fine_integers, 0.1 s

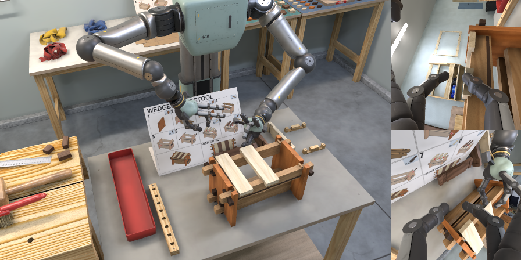R 482 -201 1080, 14 56 -82, 27 77 57, 22, tips 0 -21 145, 23 103 129, 0 18 147, -23 102 129. L 588 -65 1046, 68 -71 16, 13 -10 -99, 21, tips 0 20 145, 23 -102 130, 0 -19 147, -23 -102 130. Base. Camera 1514 -569 1995, -72 24 -65, 33 94 -3
48184,-20072,107963,4698,29087,9302,2157,0,-2079,14516,2303,10268,12900,0,1848,14694,-2303,10249,12934,58826,-6469,104647,-6171,16098,-18741,2148,0,2028,14520,2303,-10201,12963,0,-1890,14689,-2303,-10217,12960,0,0,0

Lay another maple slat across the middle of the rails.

48174,-20074,107959,4692,29085,9280,2174,0,-2108,14526,2303,10271,12897,0,1844,14697,-2303,10254,12946,57005,-6638,104534,-6160,16086,-18728,2316,0,2128,14520,2303,-10213,13021,0,-1792,14609,-2303,-10185,12978,7,9,2
